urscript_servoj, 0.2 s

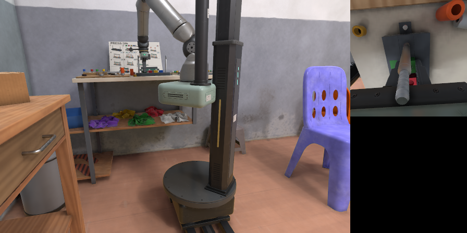R joints -14 38 -47 101 33 55 88, 525 -177 836, 0 0 -100, 72 -70 0, 26. Torso joints 402. Base. Camera -423 909 876, 52 -81 -26, -84 -54 -1
servoj([-0.2460, 0.6552, -0.8144, 1.7708, 0.5705, 0.9663, 1.5377])
rq_move(194)
set_torso([0.402])
set_base([0.000, 0.000, 0.0000])

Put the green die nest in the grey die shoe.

rq_move(166)
